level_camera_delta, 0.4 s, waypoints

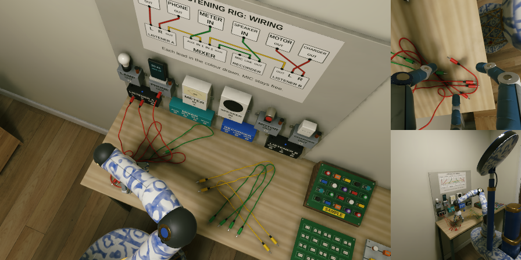R -214 1179 296, 17 99 0, -92 15 -36, 85, tips 0 -49 147, 45 26 147, -44 26 147. Base. Camera 1282, 1 93 38, 100 -1 0

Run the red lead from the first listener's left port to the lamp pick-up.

R499554505523500459466t500515489i482490485m517489485 B500500500
